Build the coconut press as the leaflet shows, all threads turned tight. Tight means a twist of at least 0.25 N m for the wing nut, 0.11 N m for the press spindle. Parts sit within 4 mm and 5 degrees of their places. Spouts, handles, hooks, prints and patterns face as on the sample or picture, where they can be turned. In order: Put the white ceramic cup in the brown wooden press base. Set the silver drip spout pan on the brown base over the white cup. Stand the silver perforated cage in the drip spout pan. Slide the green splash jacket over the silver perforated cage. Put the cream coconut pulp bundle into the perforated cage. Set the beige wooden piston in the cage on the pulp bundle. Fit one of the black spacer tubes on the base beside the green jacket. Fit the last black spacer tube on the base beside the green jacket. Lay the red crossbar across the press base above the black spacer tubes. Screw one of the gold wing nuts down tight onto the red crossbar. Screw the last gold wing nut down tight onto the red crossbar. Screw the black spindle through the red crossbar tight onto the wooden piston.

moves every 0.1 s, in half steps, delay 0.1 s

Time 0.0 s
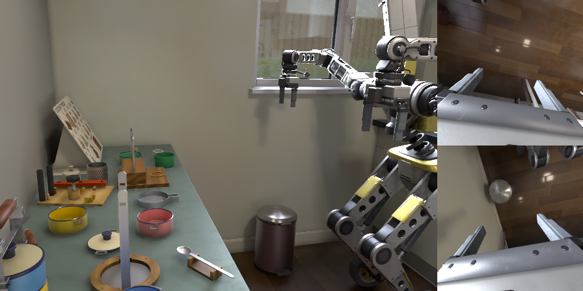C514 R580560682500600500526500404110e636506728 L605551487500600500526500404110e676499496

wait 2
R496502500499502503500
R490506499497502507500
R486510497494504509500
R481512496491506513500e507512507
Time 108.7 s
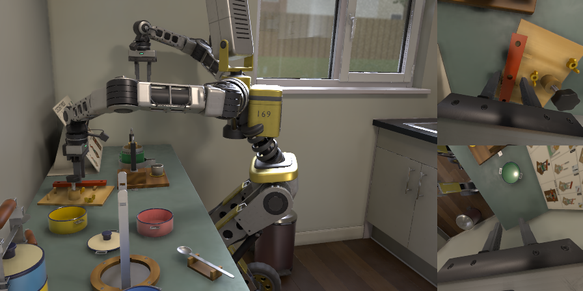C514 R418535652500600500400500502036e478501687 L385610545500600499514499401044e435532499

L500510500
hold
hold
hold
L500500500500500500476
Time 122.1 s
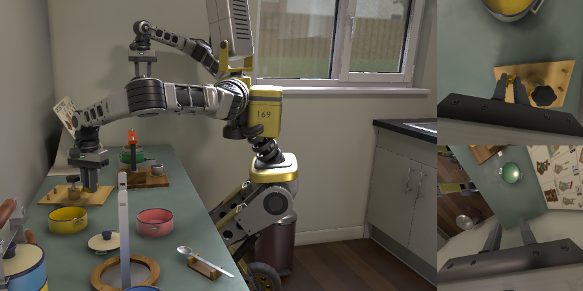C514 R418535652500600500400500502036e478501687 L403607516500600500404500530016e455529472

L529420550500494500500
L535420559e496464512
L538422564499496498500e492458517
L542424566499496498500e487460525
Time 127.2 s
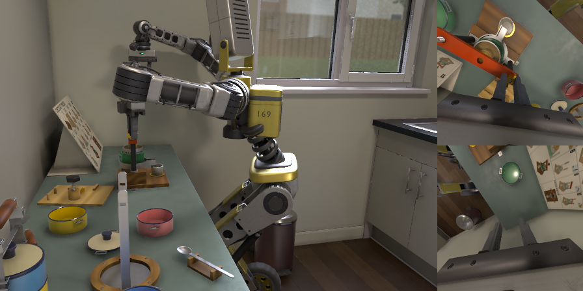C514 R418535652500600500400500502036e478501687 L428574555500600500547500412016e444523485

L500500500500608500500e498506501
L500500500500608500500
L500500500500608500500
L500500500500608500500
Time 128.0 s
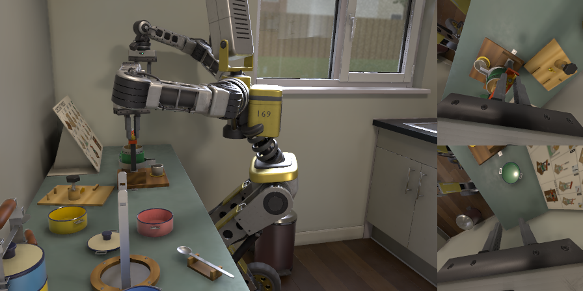C514 R418535652500600500400500502036e478501687 L428574555500600500412500452016e443527485

hold
hold
hold
L500500500500500500529
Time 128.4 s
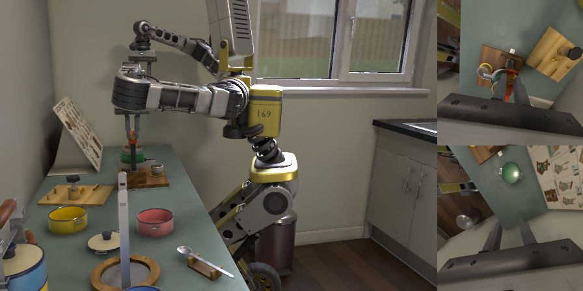C514 R418535652500600500400500502036e478501687 L428574555500600500405500468016e443527485

hold
hold
hold
L500500500500484500500
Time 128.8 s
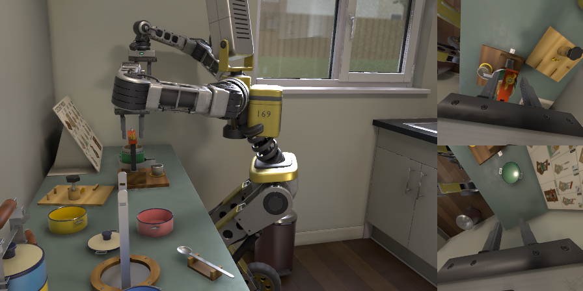C514 R418535652500600500400500502036e478501687 L428574555500600500405500469045e443527485

L500500500500458500500
L500500500500432500500e503486501
L500500500500408500500
L500500500500396500500
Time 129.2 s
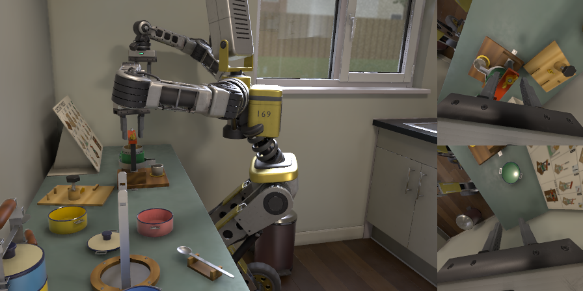C514 R418535652500600500400500502036e478501687 L428574555500600500418500442045e443526485

L500500500500392500500
L500500500500390500500
L500500500500390500500e503488501
L500500500500392500500
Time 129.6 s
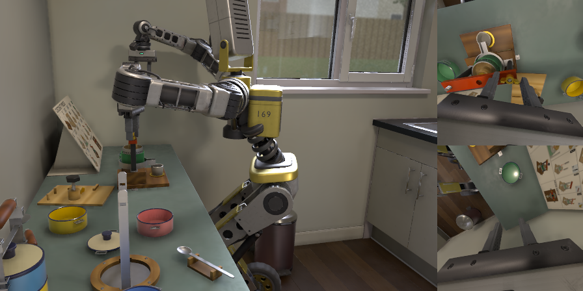C514 R418535652500600500400500502036e478501687 L428574555500600500495500400045e444525485

L500500500500392500500
L500500500500390500500e503488501
L498500501500390500500
L500500500500390500500
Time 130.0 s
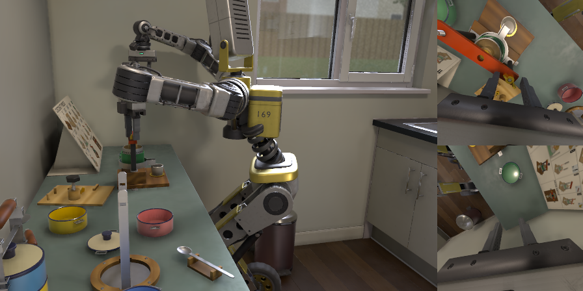C514 R418535652500600500400500502036e478501687 L427574555500600500570500428045e444522485

L500500500500392500500
L500500500500392500500e504484500
L500500500500390500500
L500500500498390501500
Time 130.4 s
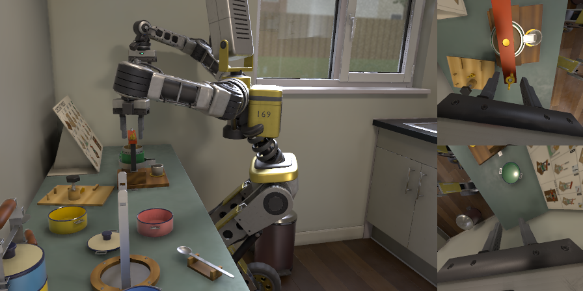C514 R418535652500600500400500502036e478501687 L427574555501600500600499492045e445520485

L500500500498392501500
L500500500501392502500e506484501
L500500500501390502500
L500500500500390500500
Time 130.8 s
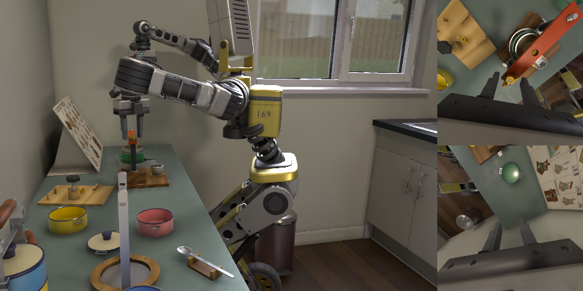C514 R418535652500600500400500502036e478501687 L427574555500600500567500575045e445517485

L501500502500390500500
L500500500500390500500
L500500500500392500500e504486502
L500500500500392500500
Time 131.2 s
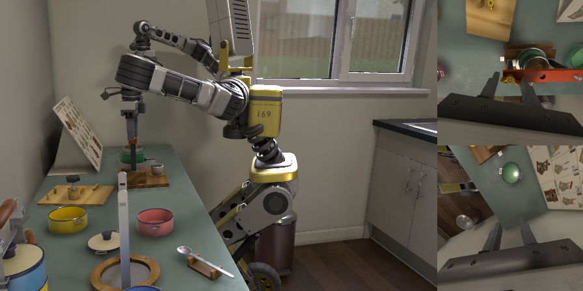C514 R418535652500600500400500502036e478501687 L427574555500600500490500600045e446515486

L500500500500392500500
L500500500500390500500e505482504
L500500500500390500500
L500498500500392500500
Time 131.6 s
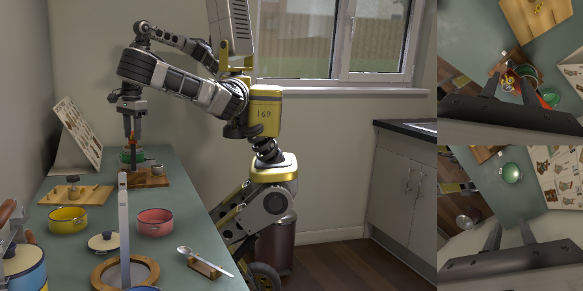C514 R418535652500600500400500502036e478501687 L427574555500600500420500560045e447512486

L500500500500392500500
L500500500500408500500e506480506
L502500503499444498500e512458516
L502500503499468498500e530416536
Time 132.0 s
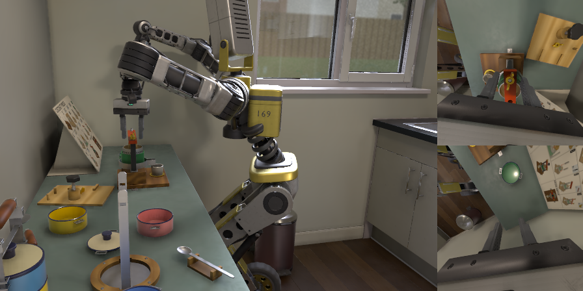C514 R418535652500600500400500502036e478501687 L428574555500600500400500494045e448508487

L500500500500472500500e543396549
L499498498501472502500e545408552
L498498497500480500500e529442538
L499500498500492500500
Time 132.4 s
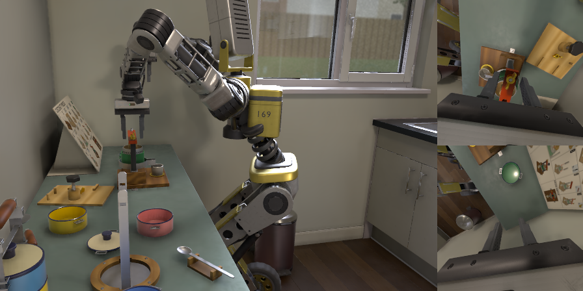C514 R418535652500600500400500502036e478501687 L428574555500600500404500473045e456490496

hold
hold
L500500500500500500464
hold
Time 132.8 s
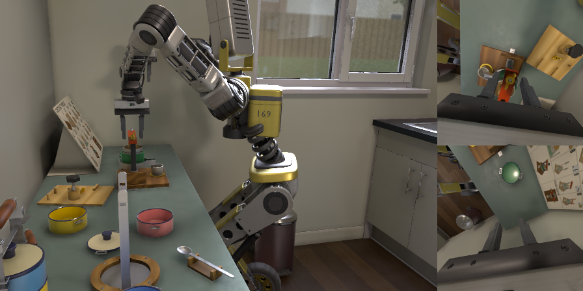C514 R418535652500600500400500502036e478501687 L428574555500600500404500471045e457487498

hold
hold
hold
L500500500500518500500
L500500500500544500500
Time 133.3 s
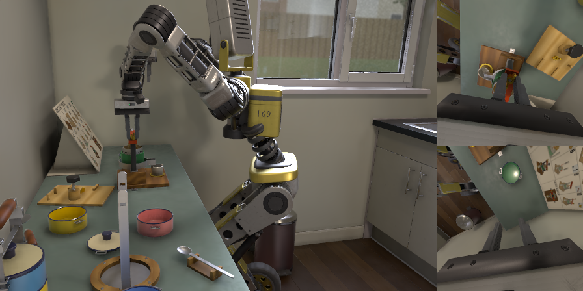C514 R418535652500600500400500502036e478501687 L427574555500600500404500471016e457487498

L500500500500572500500
L500500500500594500500e478546469
L500500500500604500500e471564462
L500500500500608500500
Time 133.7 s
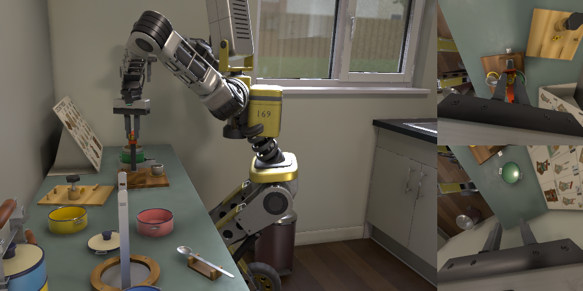C514 R418535652500600500400500502036e478501687 L427574555500600500402500521016e454493494

L500500500500608500500
L500500500500608500500
L500500500500610500500
L500500500500610500500e493518493
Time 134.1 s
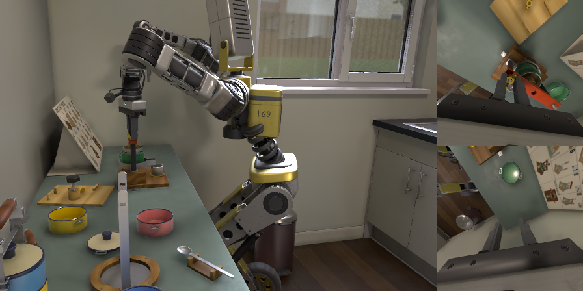C514 R418535652500600500400500502036e478501687 L428574555500600500440500580016e451501489

L500500500500610500500
L500500500500610500500
L500500500500608500500
L500500500500608500500e495516496
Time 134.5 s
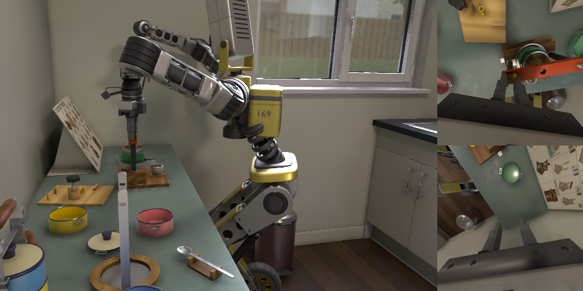C514 R418535652500600500400500502036e478501687 L428574555500600500518500598016e449506488

L500500500499610498500
L500500500499610498500
L500500500502608499500e496512498
L500500500502608499500
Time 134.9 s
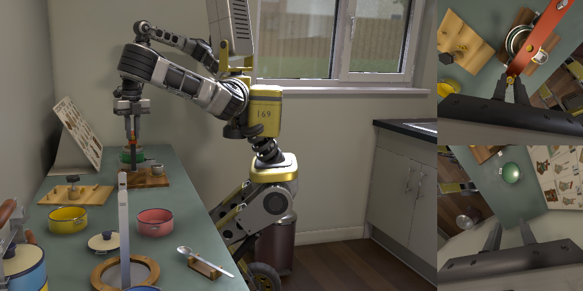C514 R418535652500600500400500502036e478501687 L427574555500600499589500545016e447510487

L500500500500610500500
L500500500500610500500
L500500500500610500500e497510499
L500500500500610500500
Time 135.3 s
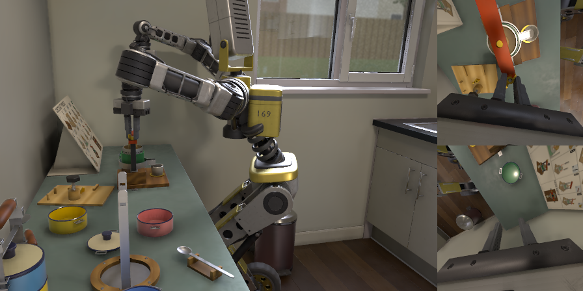C514 R418535652500600500400500502036e478501687 L427574555500600500597500475016e446513486

L500500500500608500500
L500500500500608500500
L500500500500610500500e497508499
L500500500499610498500
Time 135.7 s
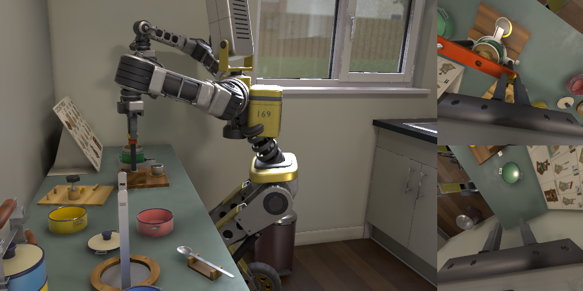C514 R418535652500600500400500502036e478501687 L427574555500600500548500412016e446516485

L500500500499608498500
L500500500500608500500
L500500500500610500500e499508498
L500500500500610500500
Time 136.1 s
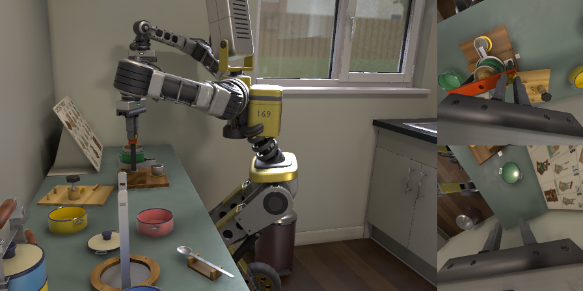C514 R418535652500600500400500502036e478501687 L427574555500600500459500409016e445519485

L500500500500598500500
L500500500500580500500
L500500500500552500500
L500500500500522500500
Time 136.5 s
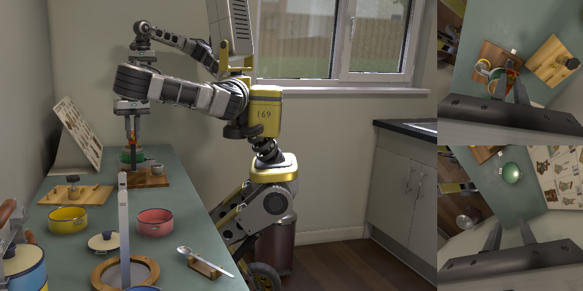C514 R418535652500600500400500502036e478501687 L427574555500600500409500459016e444521485

hold
hold
L500500500500500500529
hold
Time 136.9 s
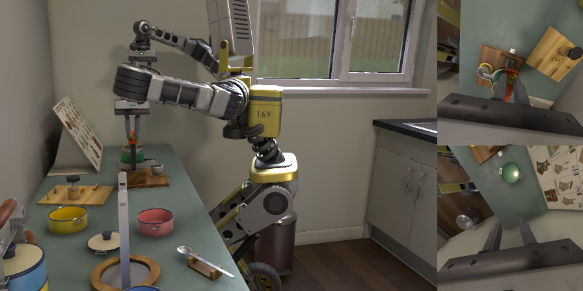C514 R418535652500600500400500502036e478501687 L427574555500600500405500468016e444522485

hold
hold
L500500500500494500500e502494499
L500500500500470500500e503490501
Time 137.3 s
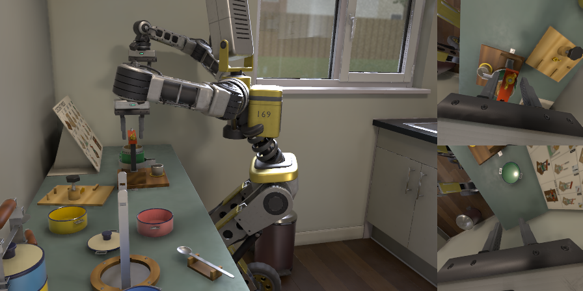C514 R418535652500600500400500502036e478501687 L427574555500600500405500468045e444522485

L500500500500442500500
L500500500500416500500
L500500500500400500500e503488501
L500500500500392500500
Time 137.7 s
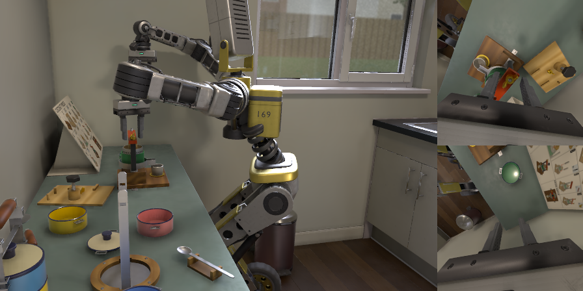C514 R418535652500600500400500502036e478501687 L427574555500600500425500434045e445520485

L500500500500390500500
L500500500500390500500e503488501
L500498500500392500500
L500500500500392500500e506482501
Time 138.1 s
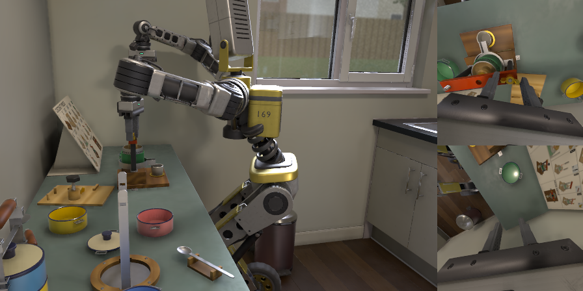C514 R418535652500600500400500502036e478501687 L427574555500600500497500400045e445517486

L500500500500390500500
L500500500500390500500
L500500500500390500500
L500500500500392500500e506484501
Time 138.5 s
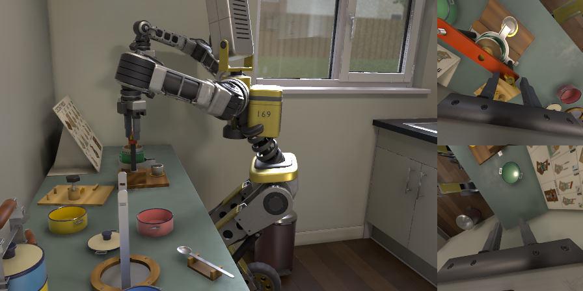C514 R418535652500600500400500502036e478501687 L427574555500600499564499423045e446514486

L500500500501392502500
L500500500500390500500
L500500500500390500500
L500500500498392501500e506478506
